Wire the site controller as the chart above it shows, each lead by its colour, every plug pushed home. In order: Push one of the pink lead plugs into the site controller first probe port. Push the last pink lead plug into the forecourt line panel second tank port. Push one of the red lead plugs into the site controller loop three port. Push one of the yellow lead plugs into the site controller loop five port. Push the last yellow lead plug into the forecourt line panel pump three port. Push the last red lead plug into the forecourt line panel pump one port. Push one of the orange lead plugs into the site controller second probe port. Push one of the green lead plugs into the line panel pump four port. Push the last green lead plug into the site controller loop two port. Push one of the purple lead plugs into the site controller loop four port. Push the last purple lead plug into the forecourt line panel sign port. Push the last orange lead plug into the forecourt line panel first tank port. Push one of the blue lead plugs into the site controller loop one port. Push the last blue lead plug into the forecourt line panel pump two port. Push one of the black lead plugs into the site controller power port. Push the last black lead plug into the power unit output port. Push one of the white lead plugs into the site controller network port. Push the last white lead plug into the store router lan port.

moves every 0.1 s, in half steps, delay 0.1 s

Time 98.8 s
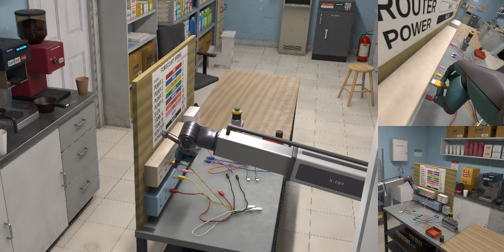C523 R492708642466594503529508595000t517536604i519559604m507532570r492529564l483531556e528664606

R485500503502504509500
R483500503502504511500
R481500502503504513500
R479500504505506513500
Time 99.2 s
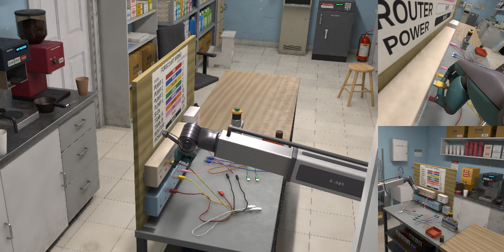C523 R491708642459591506532508595000t516536604i519559604m507532570r492529564l483531556e529665605

R477502503505506513500
R479502502505504513500
R484500501504502509500
R485500501
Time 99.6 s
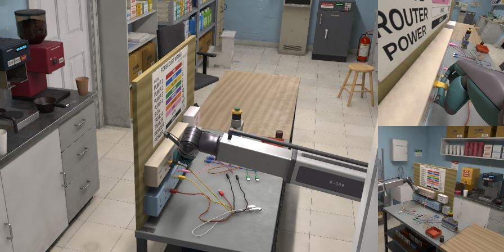C523 R489708643451587511535508593000t514536604i519559604m507532570r492529564l483531556e530668604

hold
hold
R494502501500494500500t503510495i502489494
R500502500500488500500t501500500i500499500r500500501l501500500
Rt500499500i500501500r500501500l499500500
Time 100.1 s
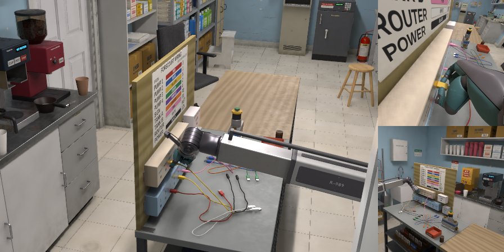C523 R489708643450586510532508594000t515536604i519560604m507532570r492529564l483531556e532668604

R498502500r500500499l499500500
Rt499499500i500500499r500500499l500500501
Rt500498500l501500500
Rt499494501i499504501m500500501r500500501l501500501
Rt502491500i499508501m500500506r500501505l500500506
